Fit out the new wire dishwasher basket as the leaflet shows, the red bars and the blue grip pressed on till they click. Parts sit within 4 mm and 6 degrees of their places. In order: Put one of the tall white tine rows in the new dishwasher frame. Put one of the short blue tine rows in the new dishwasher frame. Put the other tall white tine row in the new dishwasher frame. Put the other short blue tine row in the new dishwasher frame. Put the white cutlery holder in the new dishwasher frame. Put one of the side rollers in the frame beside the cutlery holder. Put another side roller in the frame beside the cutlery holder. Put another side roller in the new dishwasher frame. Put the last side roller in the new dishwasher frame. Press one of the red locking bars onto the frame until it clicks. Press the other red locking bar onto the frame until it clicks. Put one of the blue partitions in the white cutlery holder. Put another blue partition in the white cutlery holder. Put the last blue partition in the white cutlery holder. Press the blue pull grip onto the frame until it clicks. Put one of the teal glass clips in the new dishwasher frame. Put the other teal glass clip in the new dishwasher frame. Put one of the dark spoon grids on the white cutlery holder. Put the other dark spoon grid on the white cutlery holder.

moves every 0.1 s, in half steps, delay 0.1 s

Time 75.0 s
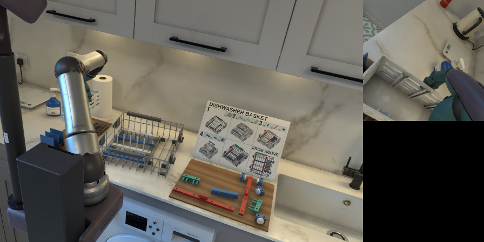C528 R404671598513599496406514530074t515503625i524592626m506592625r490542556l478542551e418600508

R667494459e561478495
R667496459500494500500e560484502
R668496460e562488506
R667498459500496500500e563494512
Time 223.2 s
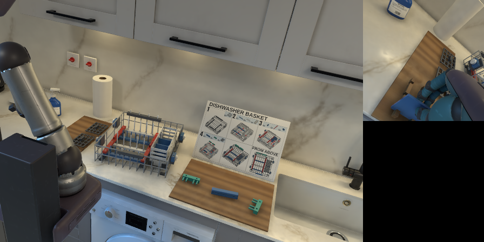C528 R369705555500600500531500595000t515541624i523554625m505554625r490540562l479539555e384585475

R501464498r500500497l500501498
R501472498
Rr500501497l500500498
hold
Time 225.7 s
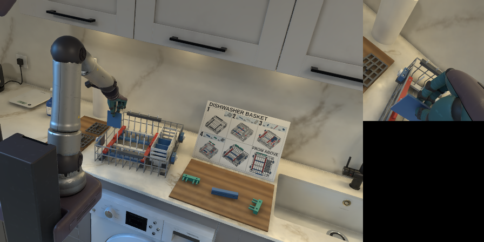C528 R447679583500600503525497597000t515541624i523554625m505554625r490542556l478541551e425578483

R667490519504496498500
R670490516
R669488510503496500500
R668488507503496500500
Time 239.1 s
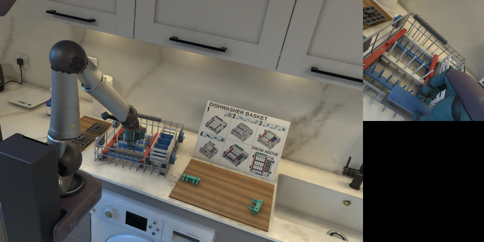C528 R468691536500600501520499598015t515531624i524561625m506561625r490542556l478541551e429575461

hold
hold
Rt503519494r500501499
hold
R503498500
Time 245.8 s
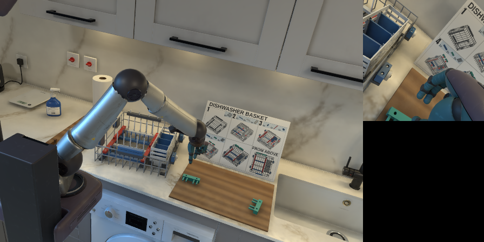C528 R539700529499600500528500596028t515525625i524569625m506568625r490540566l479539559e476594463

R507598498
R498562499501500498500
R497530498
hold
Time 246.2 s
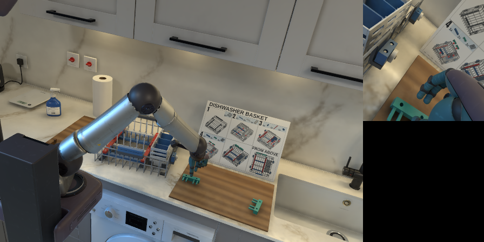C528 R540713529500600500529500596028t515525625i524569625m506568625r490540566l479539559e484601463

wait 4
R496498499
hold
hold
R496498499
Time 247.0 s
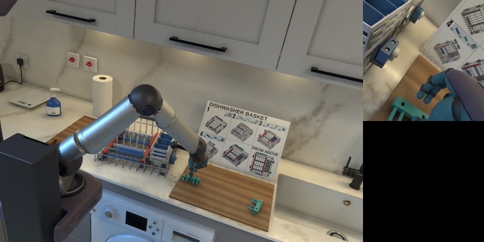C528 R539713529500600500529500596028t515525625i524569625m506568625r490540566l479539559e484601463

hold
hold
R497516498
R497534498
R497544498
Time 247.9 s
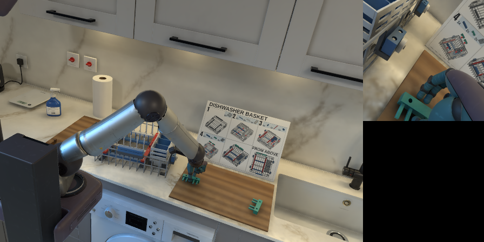C528 R539721529500600500529500596028t515525625i524569625m506568625r490540566l479539559e488605462

Rt500506500i500496500m500495500
hold
Rt500505500i500496500m500495500
Rt500505500i500496500m500495500
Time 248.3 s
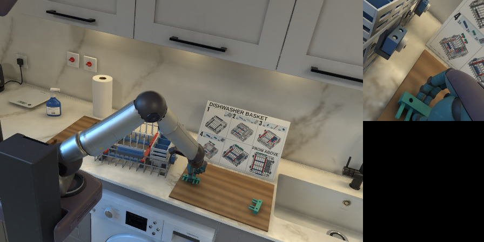C528 R539721529500600500529500596018t515531625i524565625m506563625r490540566l479539559e488606462

Rt500505500i500496500m500495500
Rt500500499i500495500m500500499
Rt500504499i500499500m500498499
Rt501510497i499498499m500496498r500500498l500500499
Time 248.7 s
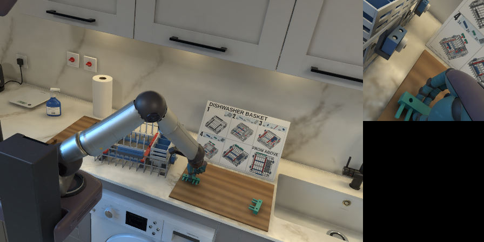C528 R539721529500600500529500596015t515531625i524562626m506562625r490540566l479539559e488605462

Rt502515496i499496498m500493498r500500497l500500497
Rt502516495i499494498m500492497
R498496499i499493498r500500497l501501497
R498486499r500500497
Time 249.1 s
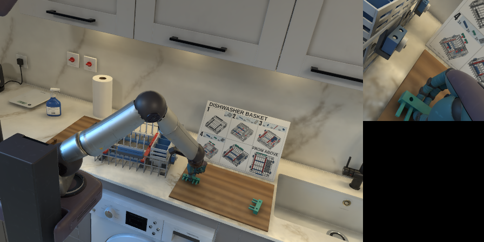C528 R539721529500600500529500596013t515533624i523562625m507561625r490540563l479540556e488606462

R498474499t501514496l501501498
R497464498r500500497l500500498
R497462498
R497472498r500501497l500500498
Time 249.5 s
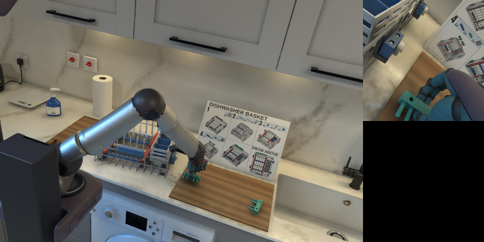C528 R539716529500600500529500596013t515533624i523562625m507561625r490540559l479540553e486603462

hold
hold
Rr500501498l500501499
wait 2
R497474500r499501499l500501499
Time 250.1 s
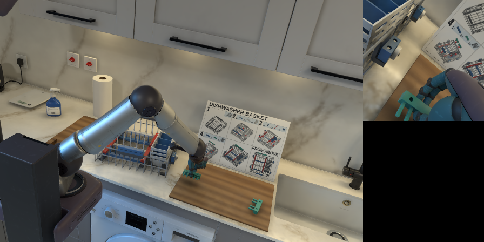C528 R539715529500600500529500596013t515533624i523562625m507561625r490542556l478541551e485602462

R495448504
R489414514
R480394530
R465394558500498500500
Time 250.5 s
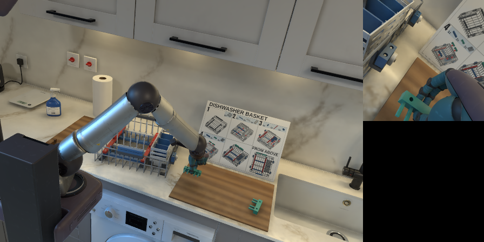C528 R538704531500600500529500596013t515533624i523562625m507561625r489542556l478542551e479596464

R450408585500496500500
R437438610
R426460627501494498500
R422478636
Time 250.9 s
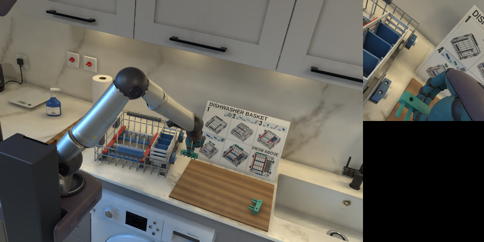C528 R530692547500600500527500596013t515533624i523562625m507561625r489542556l478542551e470590472

R418484641501494498500
R420486642503494500500
R417488643503494500500
R418488641503494500500
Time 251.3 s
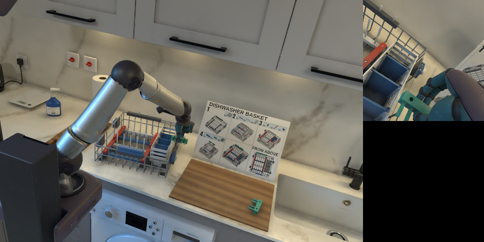C528 R517690570500600501524499597013t515533624i523562625m507561625r489542556l478542551e466591485

R418490641
R418490641501494498500
R418488641
R418488641501494498500
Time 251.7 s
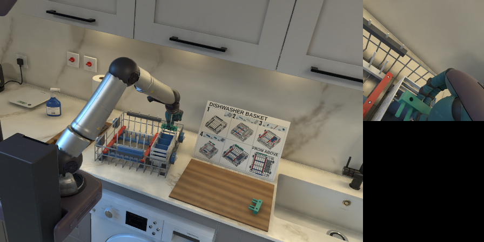C528 R506689590501600501521499598013t515533624i523562625m507561625r489542556l478542551e461594499

R418488641
R420490640503494500500
R423494632
R440510602503496500500
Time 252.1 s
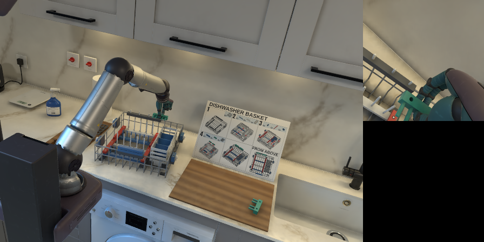C528 R493687614501600501518498598013t515533624i523562625m507561625r489542556l478542551e454601514

R460528568501498498500
R482528531
R494518511
hold
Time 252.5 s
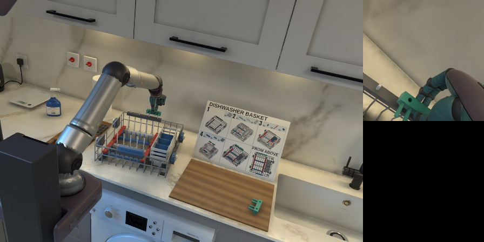C528 R486691625501600502517498599013t515533624i523562625m507561625r489542556l478542551e452607521

hold
Rt500514495i500494498r500501500
hold
hold
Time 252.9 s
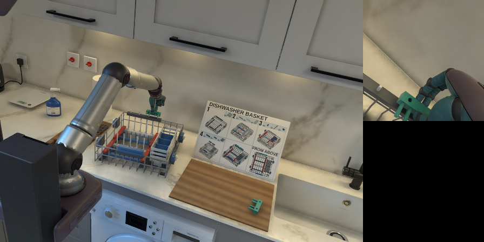C528 R486691625501600502517498599013t515533624i524562625m507561625r490543556l478542551e452607521

hold
R502498497
hold
hold
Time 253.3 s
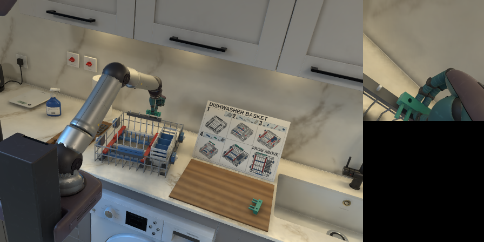C528 R486691625501600502517498599013t515533624i524561625m507561625r490543556l478542551e452607521

R501498496
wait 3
R501498498501502498500
R500498497504504498500
R500506497504504498500
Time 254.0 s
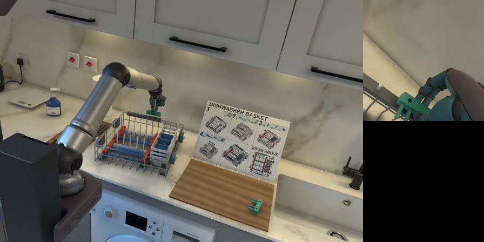C528 R487691625502600502517498598013t515533624i524561625m507561625r490543556l478542551e452606521

R500512497
R500512497501502498500
R500508497
hold
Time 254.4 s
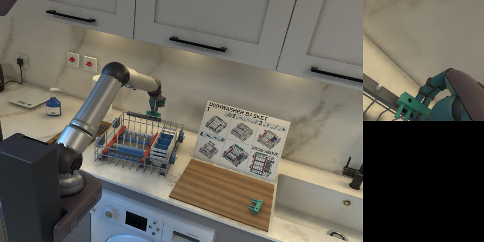C528 R487693625503600504519496598013t515533624i524561625m507561625r490543556l478542551e451607521

hold
R501504498t502514496m499492497
R501510498
R501516498
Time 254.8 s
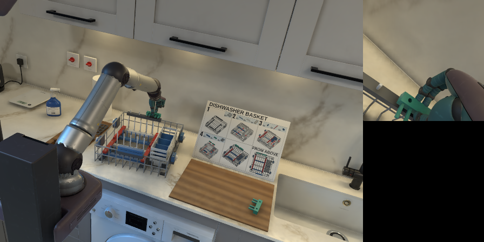C528 R487694625503600504519496598013t515533624i524561625m507561625r490543556l478542551e451607521

R501516496
hold
hold
R500502497
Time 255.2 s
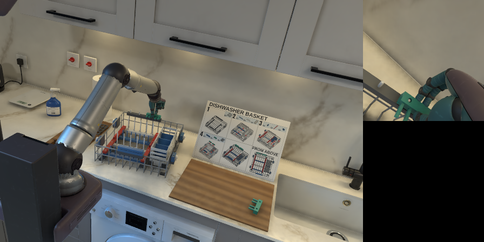C528 R487696625503600504519496598013t515533624i524561625m506561625r490543556l478542551e452607521

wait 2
Rt501507498i499497499m500496499
Rt500501500i500500501m500499500
Rt500498500i500502500m500502500
Rt500496500i500504500m500504500
Rt500494500i500506500m500506500r500499502l500499501
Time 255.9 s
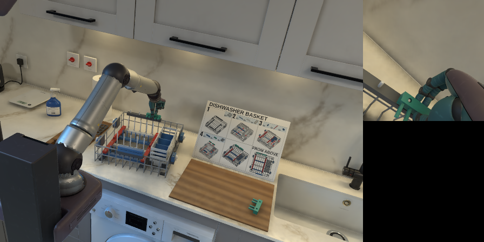C528 R487696625503600504519496598018t515531625i524564625m507563626r490543556l478542551e452608522

Rr500500504l501497503
Ri500501500m500502500r500499505l501498506
Rr501497505l501498505
R502484497r500497504l500500502
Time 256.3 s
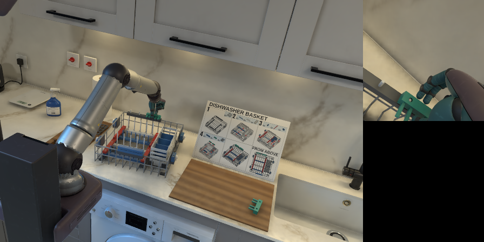C528 R487696625503600504519496598027t515526625i524568626m507568626r490541561l479539556e452608522

R506460492502502501500r500498503l500500502
R525442473502510501500i500501500m500501500r500500502
R553440442502522501500r500500502
R581454410500534500500l500500502e481454459
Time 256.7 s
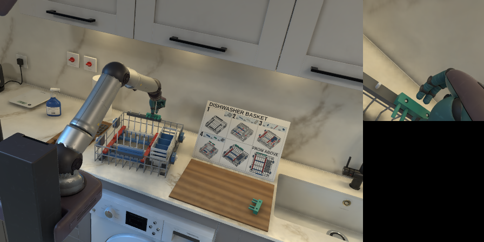C528 R488691623503600504522495597027t515526625i524568626m507568626r490540564l478539558e451604518

R602474389500544500500r500501501
R609488379500548500500l501500501
R615496374502552501500
R616498372502552501500
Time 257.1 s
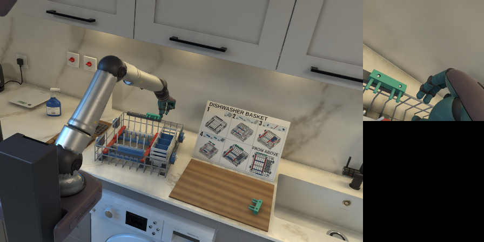C528 R504686606503600504544495590028t515526625i524568626m507569626r490540566l479539559e449597511

R619498372499552502500
R616498372499550502500
R616498372499550502500
R616498372500550500500
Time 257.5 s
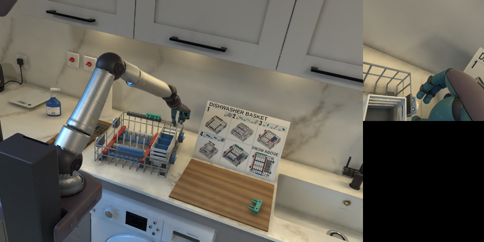C528 R526686583503600503570496571028t515526625i524568626m507569626r490540566l479539559e449594507

R616498372500552500500
R616498372500552500500
R616500372500552500500
R616500372499550502500
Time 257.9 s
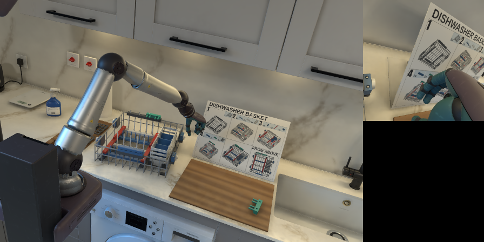C528 R543686565503600502586496551028t515526625i524568626m507569626r490540566l479539559e452595507

R615498374499550502500
R616498372499550502500
R616498372499552502500
R616498372499552502500
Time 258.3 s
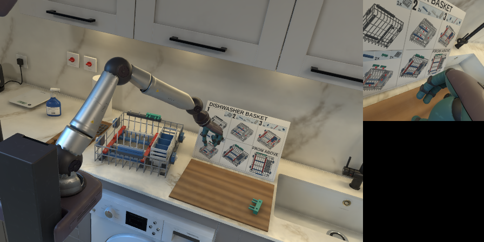C528 R562686545503600501597497525028t515526625i524568626m507569626r490540566l479539559e459600508

R615498374500552500500
R615498374500550500500
R614498373500550500500
R615500371499550502500
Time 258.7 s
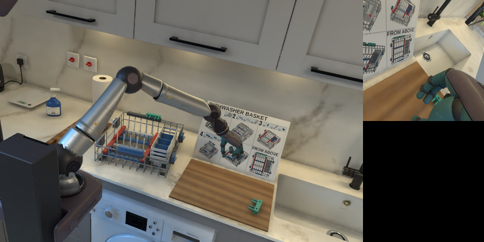C528 R581686525502600501600498496028t515526625i524568626m507569626r490540566l479539559e471609509

R614504373500552503500
R610522377499550502500
R604550385500546500500
R584584406500538500500
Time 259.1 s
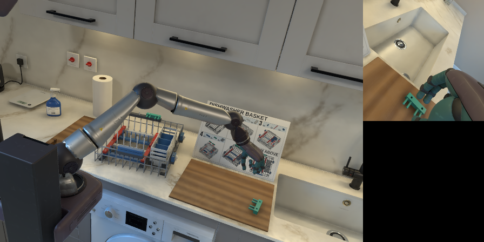C528 R600688504500600500595500468028t515526625i524568626m507569626r490540566l479539559e487624504

R560614432500526500500
R534620458500516500500
R513610479
R504578491
